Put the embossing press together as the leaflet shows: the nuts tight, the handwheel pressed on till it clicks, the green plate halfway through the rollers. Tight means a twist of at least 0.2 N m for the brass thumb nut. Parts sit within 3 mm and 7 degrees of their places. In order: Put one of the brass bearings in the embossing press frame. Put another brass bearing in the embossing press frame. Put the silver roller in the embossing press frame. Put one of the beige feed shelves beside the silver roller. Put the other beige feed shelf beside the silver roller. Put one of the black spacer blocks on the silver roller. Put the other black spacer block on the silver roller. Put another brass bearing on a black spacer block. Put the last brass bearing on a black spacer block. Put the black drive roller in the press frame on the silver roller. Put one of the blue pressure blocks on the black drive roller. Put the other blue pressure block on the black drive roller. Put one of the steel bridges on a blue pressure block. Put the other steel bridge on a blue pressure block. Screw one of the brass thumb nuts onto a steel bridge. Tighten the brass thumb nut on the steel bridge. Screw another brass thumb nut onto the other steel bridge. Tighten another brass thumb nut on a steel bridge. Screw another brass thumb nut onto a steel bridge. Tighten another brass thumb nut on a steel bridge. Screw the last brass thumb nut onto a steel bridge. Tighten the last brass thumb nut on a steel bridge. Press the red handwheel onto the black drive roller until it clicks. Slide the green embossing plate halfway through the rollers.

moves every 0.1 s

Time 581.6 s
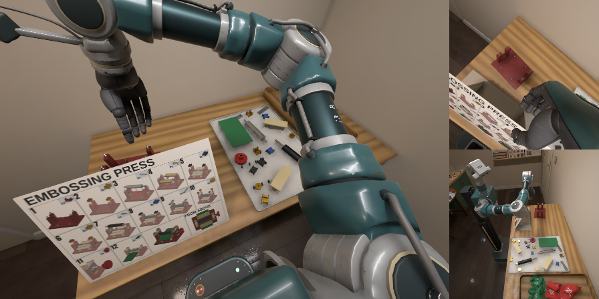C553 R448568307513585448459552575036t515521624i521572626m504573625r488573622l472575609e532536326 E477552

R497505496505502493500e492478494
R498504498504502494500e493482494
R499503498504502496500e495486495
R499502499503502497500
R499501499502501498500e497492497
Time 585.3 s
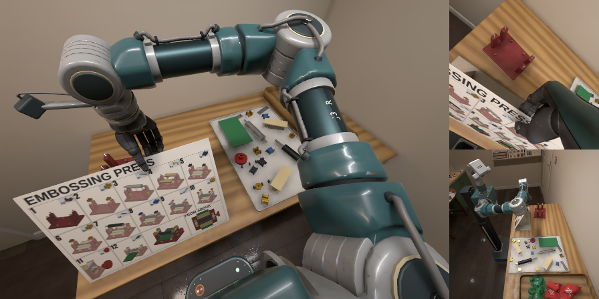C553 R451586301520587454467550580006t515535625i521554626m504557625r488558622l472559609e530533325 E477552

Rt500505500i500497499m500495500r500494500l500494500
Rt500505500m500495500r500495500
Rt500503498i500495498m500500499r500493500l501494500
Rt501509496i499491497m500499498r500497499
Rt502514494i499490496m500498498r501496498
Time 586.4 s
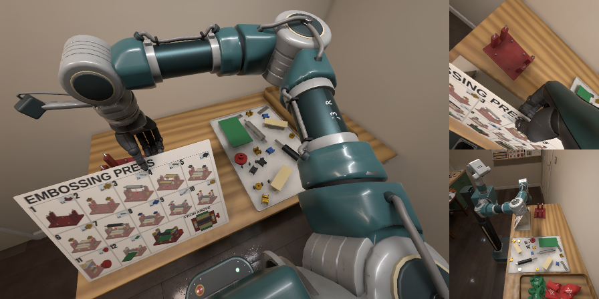C553 R451586301520587454467550580000t515538624i521551625m504552624r488551622l472550609e530533325 E477552

R499499499
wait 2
R495498492500502500500
R490498484500504500500
R484499476501506499500
R481500471501508499500e473490493
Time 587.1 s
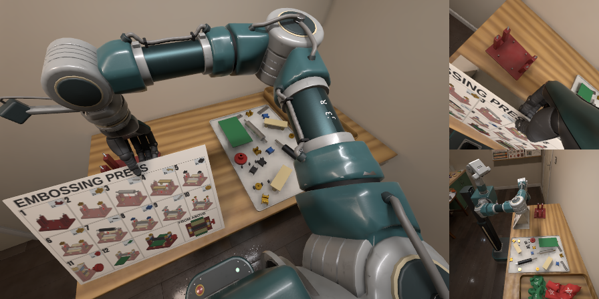C553 R447586295518587454471550582000t515538624i521551625m504552624r488551622l472550609e525532324 E477552

R480500468500510500500
R480499467500511500500
R480499468500511500500
R480500468500511500500
R480500468500511500500
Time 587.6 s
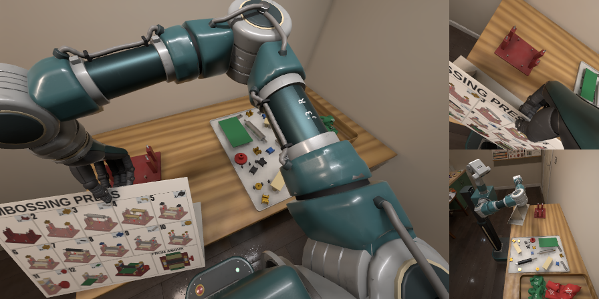C553 R436586280509587451487549586000t515538624i521551626m504552624r488551622l472550609e509527319 E477552

R481500470500509500500
R484500475500507500500
R488500481500505500500
R494500489
R498500495t501514495r500496498l502499500
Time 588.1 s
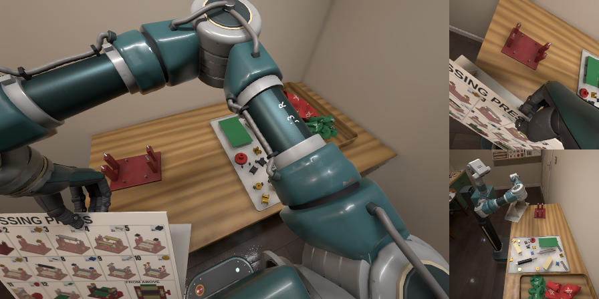C553 R429586269503587451496549587000t515538624i521551626m504552624r488551622l472550609e499526314 E477552

hold
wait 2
Rl499500500
R501500499
hold
hold
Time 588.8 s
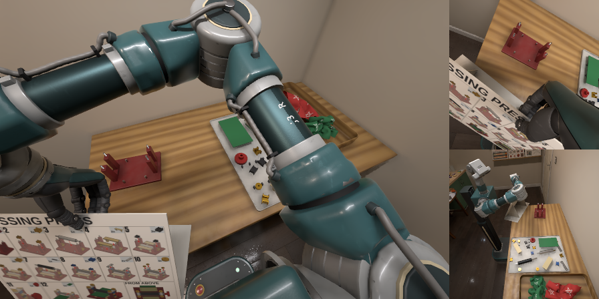C553 R429586269503587451496549587000t515537624i521552626m504552624r487550622l472550610e499526314 E477552

hold
Rt501507498i500496499r501498499
Rt501500500i500499500m500499500r500499500
Rt500499500i500501500m500501500r500501500l500501500
Rt500499500i500502500m500502500r500502500l500502500
Rt500498500i500503500m500503500r500503500l500503500
Rt500497500m500504500r500503500l500504500
Rt500492500i500512500m500509501r500508499l500511500
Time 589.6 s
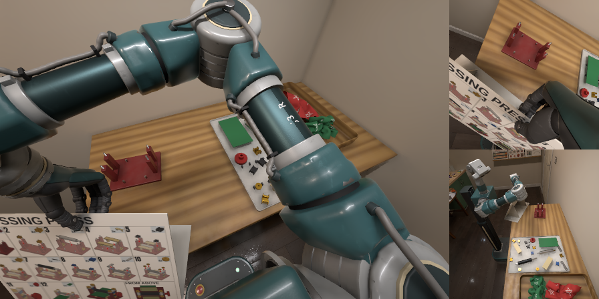C553 R429586269503587451496549587007t515534625i521555626m504556624r487554622l472554610e499526314 E477552

Rt500488500i500517500m500514501r501513499l501516500
Rt500485500i500518499m500516501r501516500l500519500
Rt500491500m500512500l500514500
Rr500510500l500509499
Ri500501500
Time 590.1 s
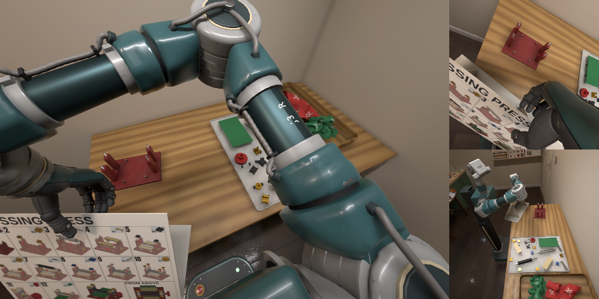C553 R429586269503587451496549587040t515520625i521575625m504574625r488573622l473576609e499526314 E477552

hold
Rr500501500
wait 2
R500498500
R500495501
R500490505
R500484508
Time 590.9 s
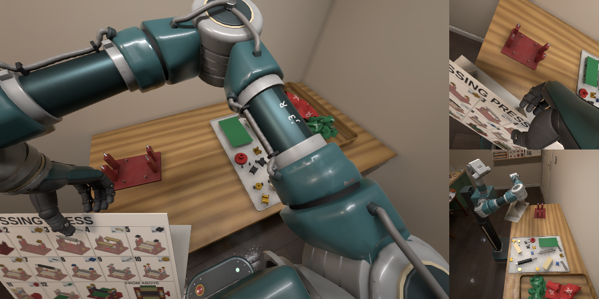C553 R429584270503587451496549587040t515519625i521574625m504574625r488575622l473577609e500525314 E477552

R499478511
R499474513
R499478511
hold
hold
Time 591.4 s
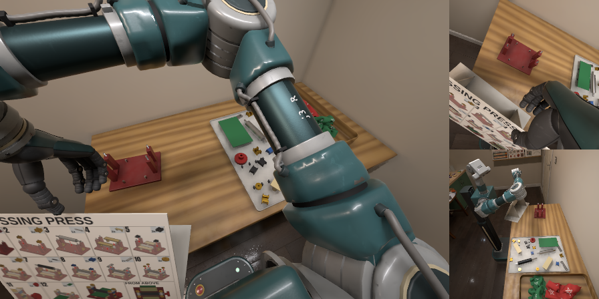C553 R429574276503587451496549587040t515519625i521574625m504574625r488575622l473577609e502522314 E477552

hold
R500500499
R502501500500499500500t500497500i500503500m500503500r500502500l500502500e503498501
R512506508501496500500t500495500i500505500m500505500r500505500l500505500
R525512518502491500500
R536518527504486501500
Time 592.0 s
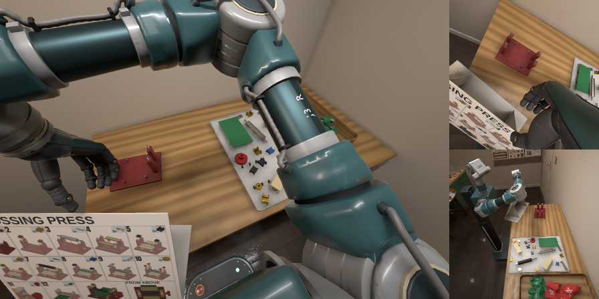C553 R434577279506588452491548587048t515515625i521578625m504579625r488579622l473581609e508523317 E477552

R542521531505481501500
R545522533506478501500
R546523533506476502500e559518514
R545523532506475503500
R546523532506474503500
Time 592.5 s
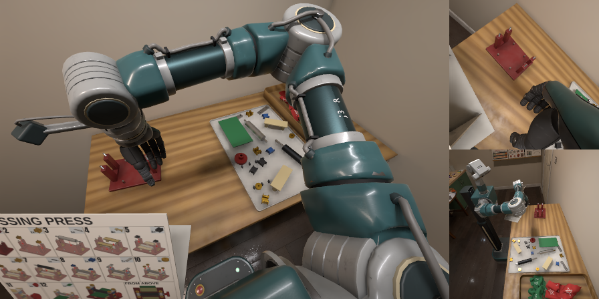C553 R457588297519592466456539581050t515515625i521579625m504579625r488580622l473582609e536532325 E477552

R545522532506473504500
R545523532506471505500e573525491
R546523532506470505500
R547523532505470506500
R546522533504470507500
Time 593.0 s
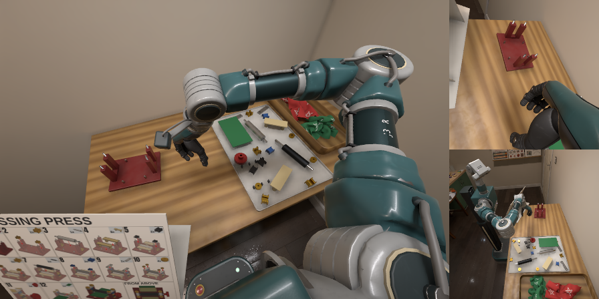C553 R481601314523596486418527550050t515515625i521579625m504579625r488580622l473582609e573546319 E477552

R546522533504470507500
R547523533503471507500
R547523534502471507500
R547523535502472507500e530509472
R547522535501473507500e520506479
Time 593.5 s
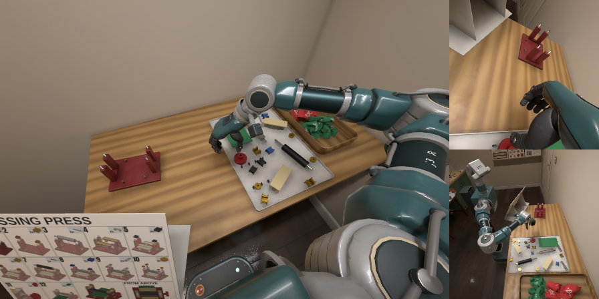C553 R506613332514599499401514504050t515515625i521579625m504579625r488580622l473582609e597555301 E477552

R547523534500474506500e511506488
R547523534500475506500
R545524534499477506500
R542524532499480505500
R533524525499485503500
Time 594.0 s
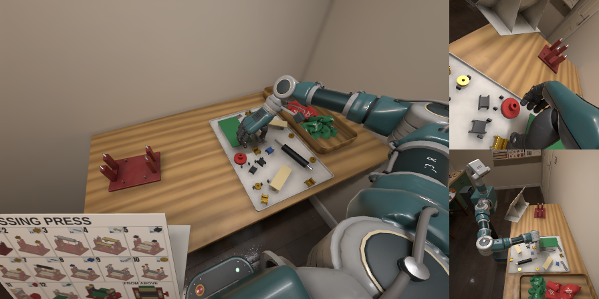C553 R530626350502600500407502463050t515515625i521579625m504579625r488580622l473582609e598559300 E477552

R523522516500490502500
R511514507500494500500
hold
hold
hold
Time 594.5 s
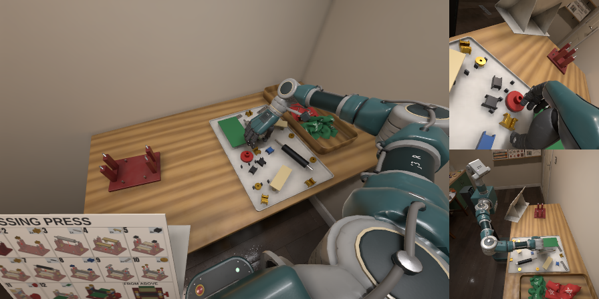C553 R536632354500600500411500454050t515515625i521579625m504579625r488580622l473582609e595562302 E477552

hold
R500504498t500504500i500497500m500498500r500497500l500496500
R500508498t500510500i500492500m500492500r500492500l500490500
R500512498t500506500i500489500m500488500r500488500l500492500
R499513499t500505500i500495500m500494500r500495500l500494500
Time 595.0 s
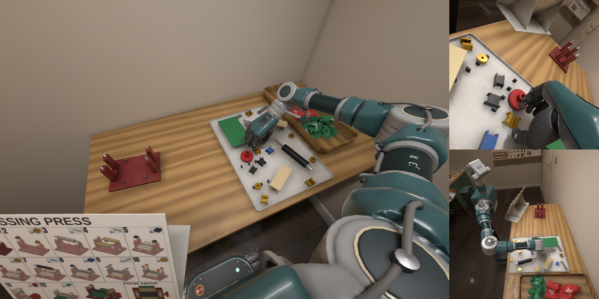C553 R536636354501600500411501454033t515522625i521570625m504570625r488571622l473573609e595563302 E477552

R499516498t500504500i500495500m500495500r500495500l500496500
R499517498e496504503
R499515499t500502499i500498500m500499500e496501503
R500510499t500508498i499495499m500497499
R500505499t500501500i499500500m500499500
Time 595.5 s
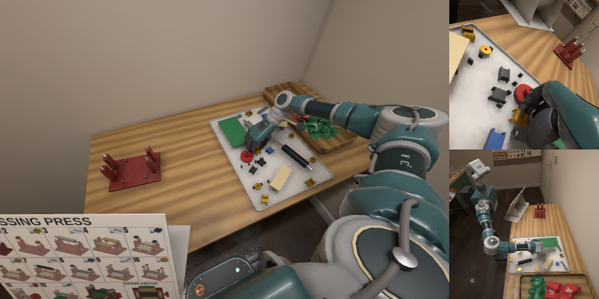C553 R536643354501600500411501454022t515529623i521566625m504567625r488568622l473570609e594564304 E477552

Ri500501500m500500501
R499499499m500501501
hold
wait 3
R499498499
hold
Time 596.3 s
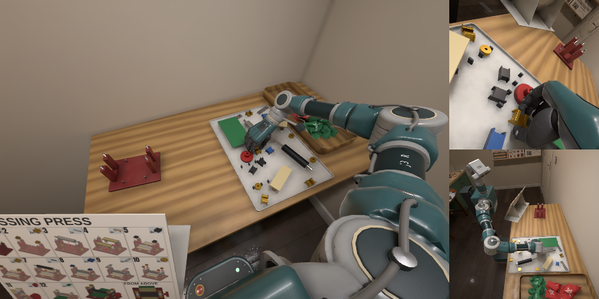C553 R536643354501600500411501454026t515527624i521568625m504567626r488568622l473570609e593565304 E477552

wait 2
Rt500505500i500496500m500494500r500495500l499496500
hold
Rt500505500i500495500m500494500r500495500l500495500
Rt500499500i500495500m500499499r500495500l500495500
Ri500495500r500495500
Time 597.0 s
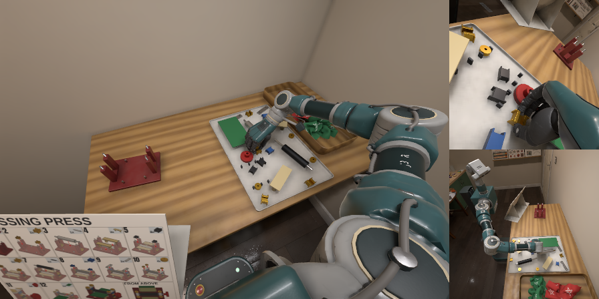C553 R536643354501600500411501454019t515529625i521563625m504563626r488561622l472564609e593564304 E477552

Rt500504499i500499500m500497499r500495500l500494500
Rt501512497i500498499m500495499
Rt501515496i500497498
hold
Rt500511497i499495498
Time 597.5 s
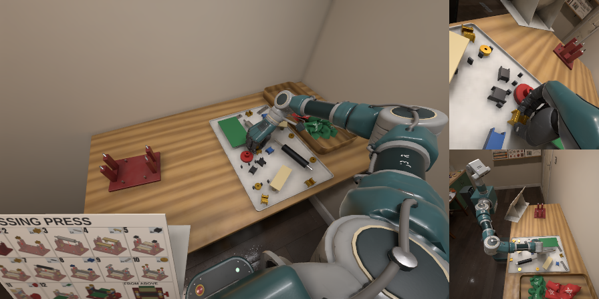C553 R536643354501600500411501454015t516532624i521562625m504562626r488557622l473558609e593564304 E477552

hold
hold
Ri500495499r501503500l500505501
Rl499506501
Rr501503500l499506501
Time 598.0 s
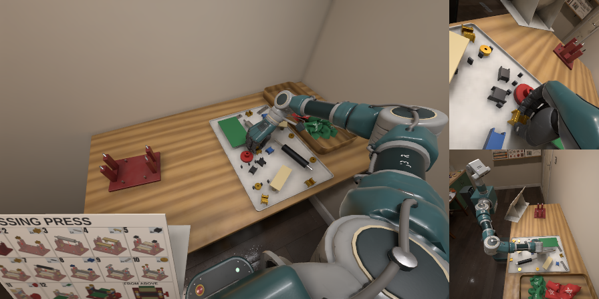C553 R536643354501600500411501454015t516532624i521562625m504562626r489559622l472562610e593564304 E477552

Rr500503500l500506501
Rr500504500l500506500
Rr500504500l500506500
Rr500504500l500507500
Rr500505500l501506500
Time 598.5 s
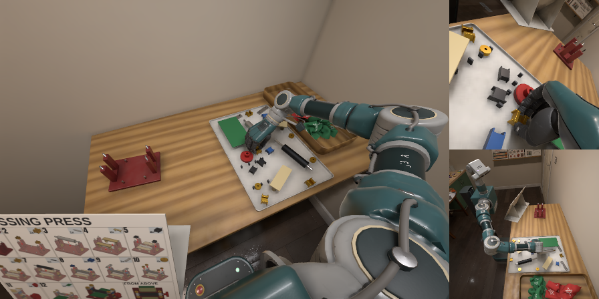C553 R536643354501600500411501454015t516532624i521562625m504562626r489564622l472572610e593564304 E477552

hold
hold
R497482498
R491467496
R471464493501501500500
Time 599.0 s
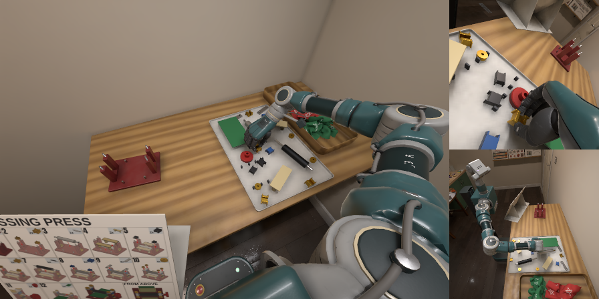C553 R534637354501600500411501454015t516532624i521562625m504562626r489568622l473576610e594563303 E477552

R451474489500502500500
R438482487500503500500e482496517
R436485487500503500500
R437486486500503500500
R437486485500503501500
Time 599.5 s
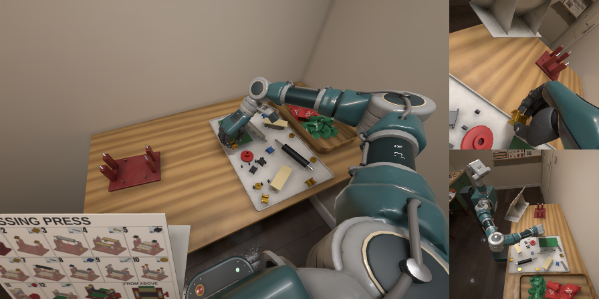C553 R506626349501600500409501458015t516532624i521562625m504562626r489568622l473576610e586560311 E477552

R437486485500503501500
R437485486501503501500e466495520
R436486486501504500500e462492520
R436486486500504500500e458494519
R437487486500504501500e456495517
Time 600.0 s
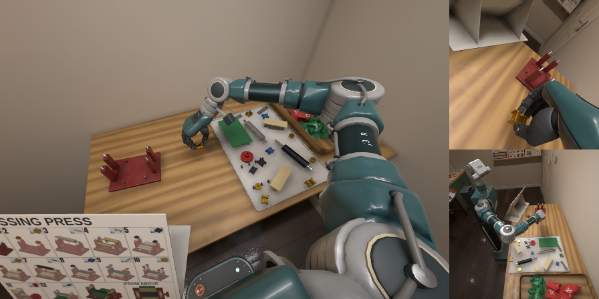C553 R473620343501600500407501464015t516532624i521562625m504562626r489568622l473576610e567559322 E477552

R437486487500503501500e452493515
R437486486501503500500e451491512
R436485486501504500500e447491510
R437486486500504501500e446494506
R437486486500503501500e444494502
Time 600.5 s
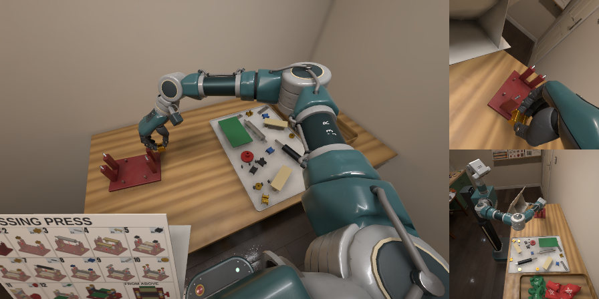C553 R440613337501600501405501470015t516532624i521562625m504562626r489568622l473576610e540554328 E477552

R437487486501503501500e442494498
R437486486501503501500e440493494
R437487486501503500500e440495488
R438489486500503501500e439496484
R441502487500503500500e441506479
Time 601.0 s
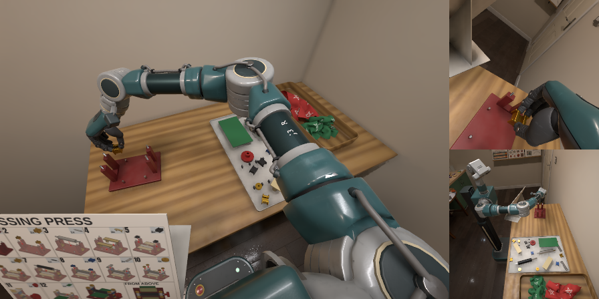C553 R407607331501600501403501475015t516532624i521562625m503562626r489568622l473576610e510550324 E477552

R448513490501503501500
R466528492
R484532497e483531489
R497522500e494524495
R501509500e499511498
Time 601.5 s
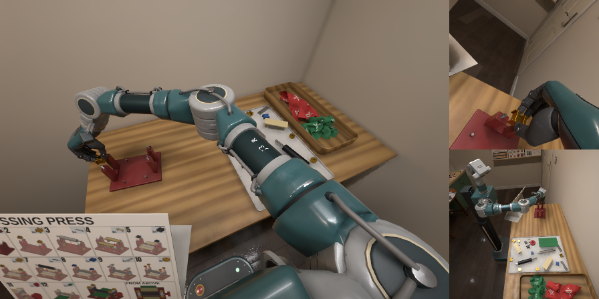C553 R392619328500600501403501478015t516532624i521562625m503562626r489568622l473576610e494561316 E477552

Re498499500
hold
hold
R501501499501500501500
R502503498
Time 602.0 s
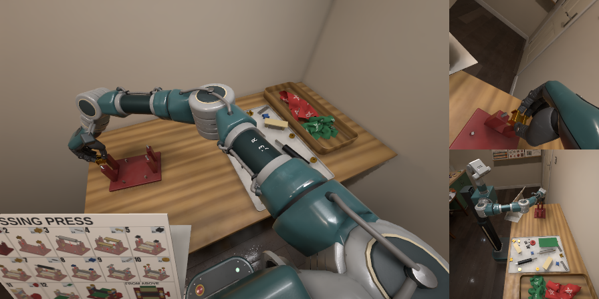C553 R392618328500600502403500477015t516532624i521562625m503562626r489568622l473576610e494560317 E477552

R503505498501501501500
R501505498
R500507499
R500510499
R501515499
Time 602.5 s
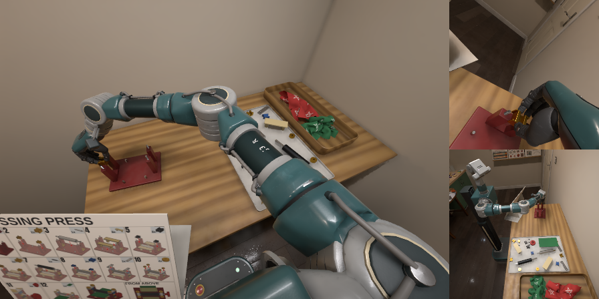C553 R392622328498600503402499478015t515532624i521562625m503563626r489568622l473576610e495562317 E477552

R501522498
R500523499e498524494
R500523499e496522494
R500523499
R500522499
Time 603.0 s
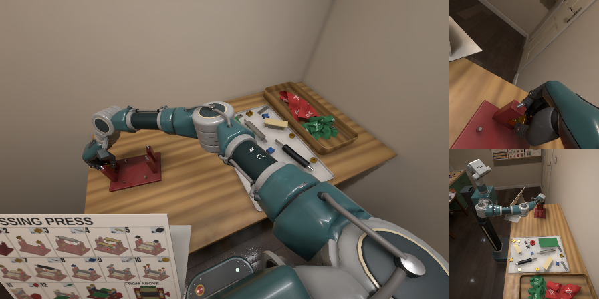C553 R392634328499600503402500478015t515532624i521562625m503562626r489568622l473576610e494571315 E477552

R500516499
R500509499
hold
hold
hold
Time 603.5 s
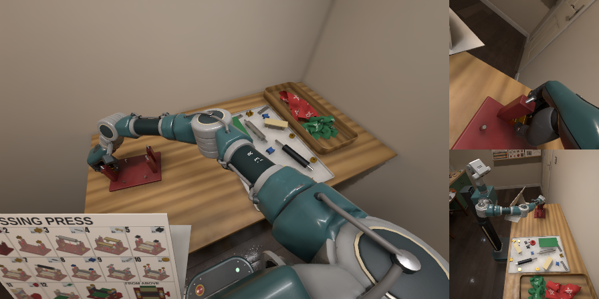C553 R392639328499600503402499478015t515532624i521562625m504562626r489568622l473576610e493574314 E477552

Rt500505498i500498499m500498499r500503500l501502500
Rt499500500i500499500m500499500r500501500l501500500
Rt500499500i500501500m500501500l500501500
Rt500499500i500502500m500502500r500501500l499501500
Rt500498500i500503500m500503500r500502500l499503500
Rt500498500i500503500m500503500r500503500l499503500
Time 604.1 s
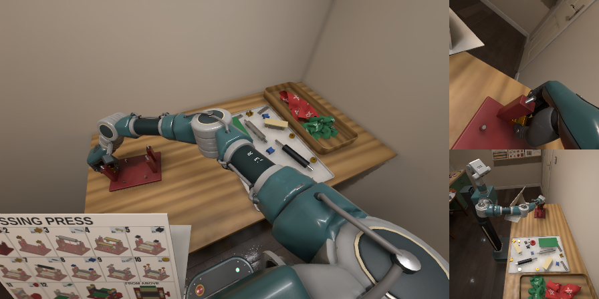C553 R392639328499600503402499478020t515529624i521564625m503565626r489570622l473578610e493574314 E477552

Rt500491500i500508500m500509499r500508500l500510500
Rt500489500r499506500
Rt500493500i500506500r499502500l500505499
Rt500499500r499497500
Rt500501500i500501500l499498500
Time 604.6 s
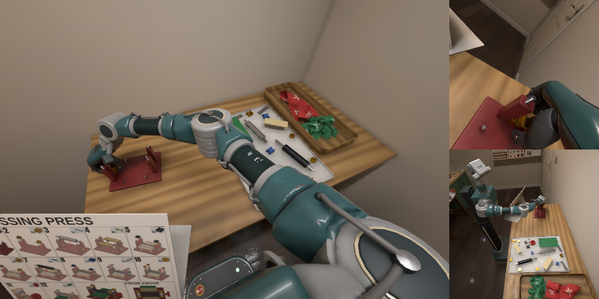C553 R392639328499600503402499478038t515520624i521573625m503573625r488576622l473587609e493574314 E477552

Rm501500500l500497500
R501490499l500496500
R501472498l500496500
R504454498l500496500
R510443496l500496500e513466514
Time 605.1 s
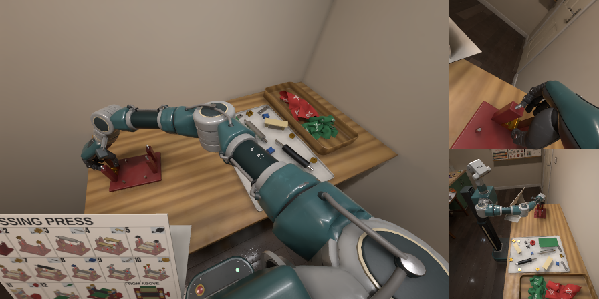C553 R393629328499600503402499478038t515521624i521573625m504573625r487574622l473581610e496569316 E477552

R524448494500501500500l500496500
R544465491500502500500l500496500
R560486488499503500500
R566500487499503499500
R566507486499503499500e563493512
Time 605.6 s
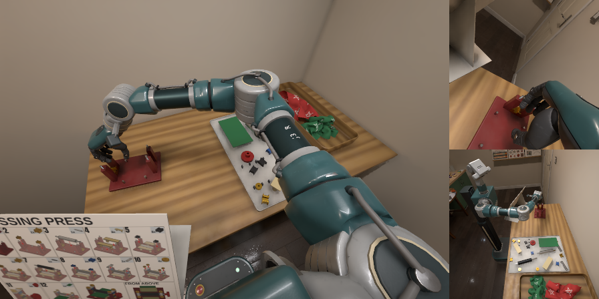C553 R415613323498600503402499482038t515521624i521573625m504573625r487574622l473576609e521557326 E477552

R565510486499503499500
R565509486499503499500
R566509486499503499500
R566509486499503499500
R566510486499504499500e564499486
